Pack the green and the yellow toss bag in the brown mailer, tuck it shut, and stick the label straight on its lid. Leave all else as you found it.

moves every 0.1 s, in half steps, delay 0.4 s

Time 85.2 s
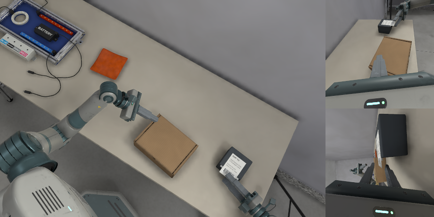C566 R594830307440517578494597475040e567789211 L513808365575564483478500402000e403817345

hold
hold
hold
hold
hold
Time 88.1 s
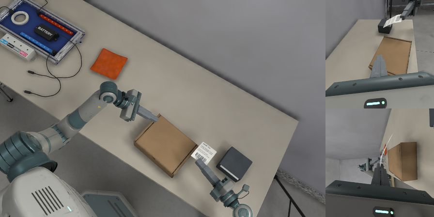C566 R554802320441512580490597479000e557796189 L513808365575564483478500402000e403817345

R411510547e462534538
R436506531
R464502517
hold
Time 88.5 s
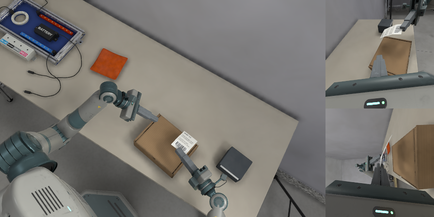C566 R533802331442507581488598483000e550803195 L513808365575564483478500402000e403817345

hold
hold
hold
hold
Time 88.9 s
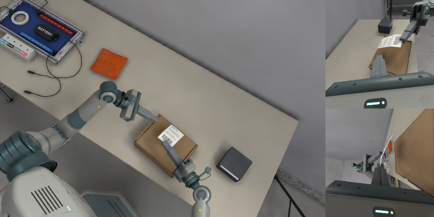C566 R520804338443505582487598484000e545808199 L513808365575564483478500402000e403817345

hold
R500498497
hold
hold
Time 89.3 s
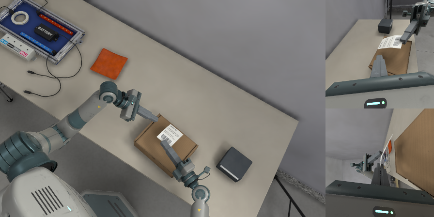C566 R520804339443505582487598484000e545808200 L513808365575564483478500402000e403817345

hold
R500506497 L505502494
R500516494 L515506489
R499532489 L530512478
R499546483 L542518470
R496552483 L553524464
R493552483 L558526461e548512470
R492548488 L558526461e550512467
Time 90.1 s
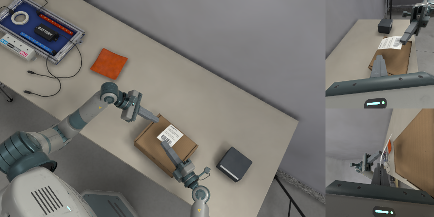C566 R520807338443505582487598484000e544809199 L516809364575564483478500402000e405817344

R491544489 L558526461e547510467
R492536491 L553532464e538508469
R492526493 L545538470e528506471
R495516496 L530544478500500500500e512508471
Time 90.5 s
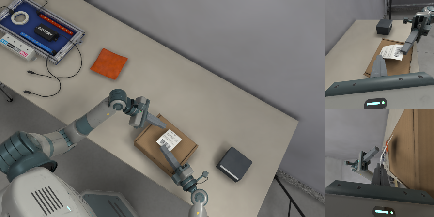C566 R520815336443505582487598484000e540811197 L524813358575564483478500402000e410818341

R497508497 L515548486
L505544494
L500536497
L498524499
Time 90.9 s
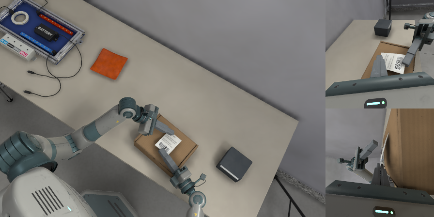C566 R519821334443505582487598484000e537813197 L533819352575564483478500402000e416820335

R497498500500500500514 L498514499
L497512500
hold
L497512500
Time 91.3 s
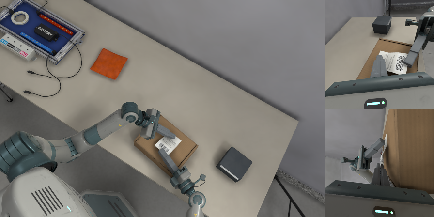C566 R519822334443505582487598484000e536813197 L535826351575564483478500402000e415821332

hold
R495498493
R489496488
R479494476
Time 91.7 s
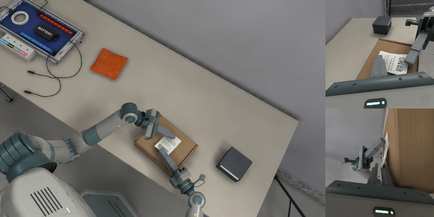C566 R518822334443505582487598484014e536813197 L535826351576563483478500402000e415822331

R471492467
R476488455501500496500 L496510499
R488482444502498491540 L493506496
R517472432503496481540 L488498489
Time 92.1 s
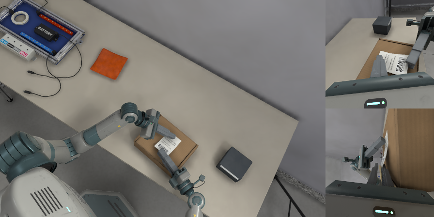C566 R517821332443505582487598484014e535813195 L535826351576563483478500402000e415822331

R546464420504492471540 L482490479
R569456412505490464500 L472490468
R579452407506490460500 L466492460
R579452407507490461500e551434433 L468506467e474508472
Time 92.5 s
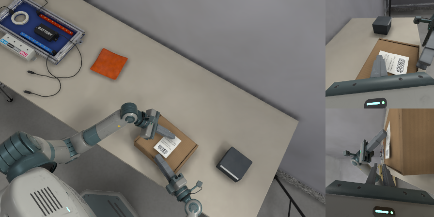C566 R515819324443508582491598485051e536810185 L534826351575564483478500402000e414822331

R575456414506490463500e543436439 L477514477
R559466432505492470500 L488516489
R542476455503494479500 L494514495
R521486476502496489500
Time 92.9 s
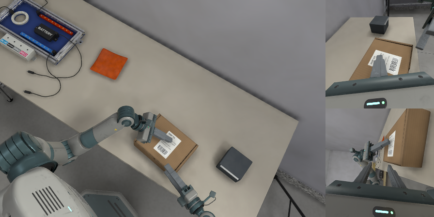C566 R526812310442517579511599487060e544802175 L530825346575564483478500402000e411823329

hold
L494512500
L494508498
L488498489
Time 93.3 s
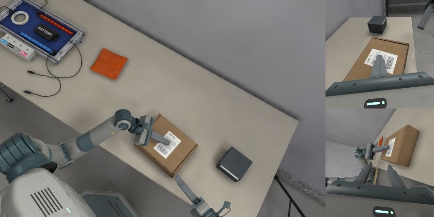C566 R536807299442525577529595491060e550792166 L528826343575563483478501402000e409823326

L480490480
L469490468
L465494461
L468508467
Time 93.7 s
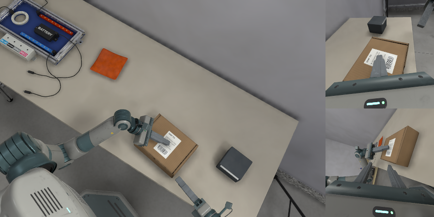C566 R537806298442525577530595491060e551791165 L528826343575564483478500402000e408824325

L477516477
L488518489
L494514495
hold
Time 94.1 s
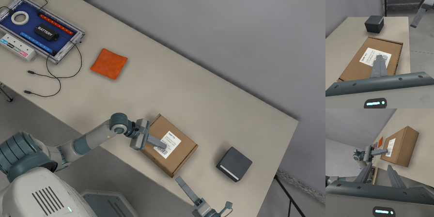C566 R537806298442525577530595491060e551791165 L523826337575564483478500402000e403824322

hold
L496508502
L493498505
L489476512e514498515
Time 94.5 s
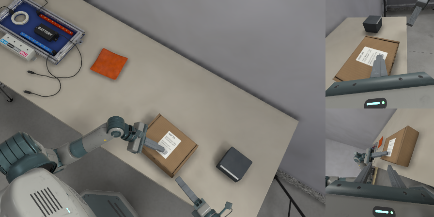C566 R537806298442525577530595491060e551791165 L522827336576563483478501402000e401825320

L483454520500500503540e516496527
L466436536500500500540e504490544
L445436551500500500540
L425440567500500500523
L415442577
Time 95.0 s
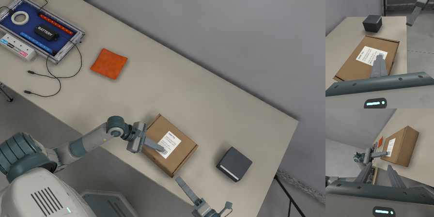C566 R537807298442525577530595491060e551791165 L521826336575564483478500402000e401825321

L411444581e441470571
L411446581e439468567
L412448577e440466559
L418452572
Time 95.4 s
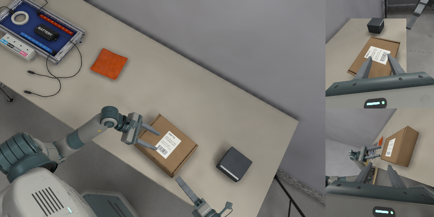C566 R537806298442525577530595491060e551791165 L512814346575564483478500402060e397821333

L436462555
L456474538
L476486519
hold
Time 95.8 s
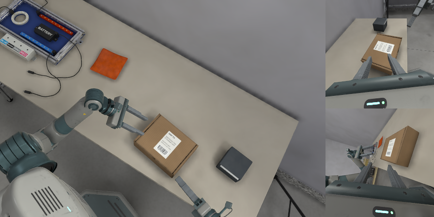C566 R537806298442525577530595491060e551791165 L496805359575564483478500402060e386815343

L496498502
hold
hold
hold
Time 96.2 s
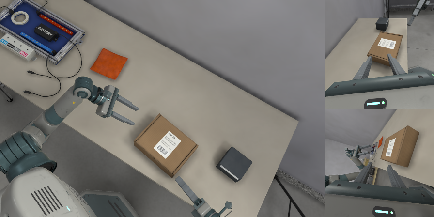C566 R537806298442525577530595491060e551791165 L489801366575564483478500402060e381812347

L498498499
hold
hold
hold
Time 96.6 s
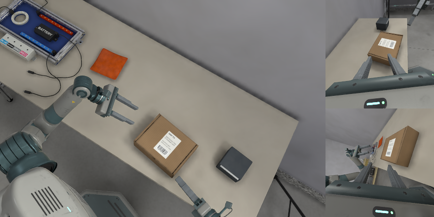C566 R537806298442525577530595491060e551791165 L489801366575564483478500402060e381812347

hold
hold
hold
hold
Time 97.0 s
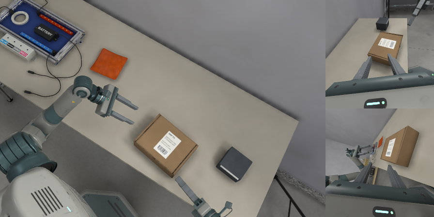C566 R537806298442525577530595491060e551791165 L489801366575564483478500402060e381812347

done
